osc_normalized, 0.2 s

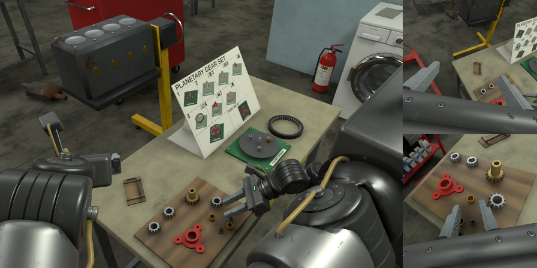R 371 62 70, 54 56 -63, 72 -70 0, 35. L 491 382 403, 72 -40 -56, -53 -84 -8, 110. Base. Camera 45 527 821, 53 -56 -64, -72 -69 1

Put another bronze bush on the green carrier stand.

[0.040, 0.038, -0.053, 0.000, 0.000, 0.000, 0.37, 0.000, 0.000, 0.000, 0.000, 0.000, 0.000, -1.00, 0.000, 0.000, 0.000]
